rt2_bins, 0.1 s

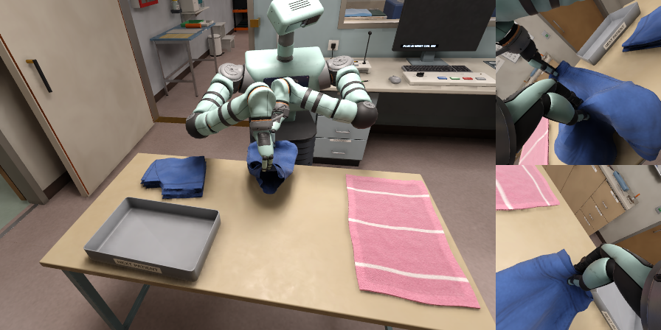R 584 -120 161, -16 0 -99, 99 -1 -16, 0, tips 12 30 105, 18 40 105, 3 41 105. L 416 -88 129, 12 -4 -99, -94 33 -13, 2, tips 13 -28 105, 18 -43 106, 3 -42 106. Base. Camera 1223 -174 653, -80 0 -60, 3 100 -5

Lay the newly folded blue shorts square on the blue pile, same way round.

0 134 127 126 128 129 128 255 128 128 128 128 128 128 128 128 128 134 126 125 129 129 128 255 128 128 128 128 128 128 128 128 128 128 128 128
